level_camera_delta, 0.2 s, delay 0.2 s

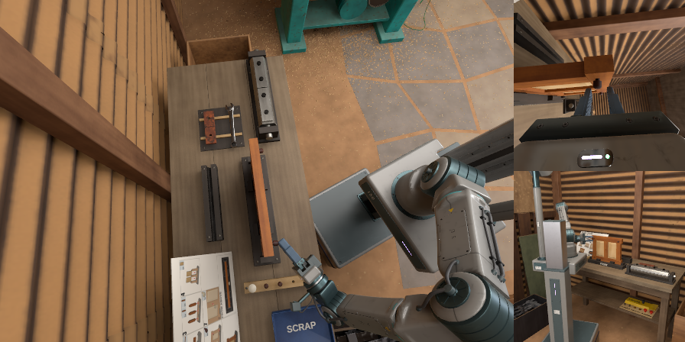R 73 803 22, -65 -1 76, 1 -100 -1, 28. Base. Camera 1072, 0 96 29, 100 0 0

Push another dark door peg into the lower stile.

R506500500 B500500500
